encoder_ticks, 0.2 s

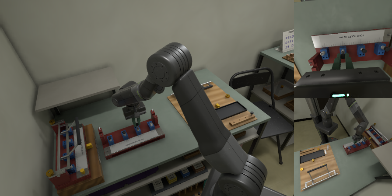R joints 7 45 79 0 55 30, 591 -127 115, 0 0 -100, 59 81 0, 13. Torso joints 485. Base. Camera 107 386 851, 47 -62 -63, -84 -54 -10
2123,2564,2947,2048,2679,2388,13,485,0,0,2048

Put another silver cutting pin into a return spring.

2123,2568,2950,2048,2672,2387,0,485,0,0,2048
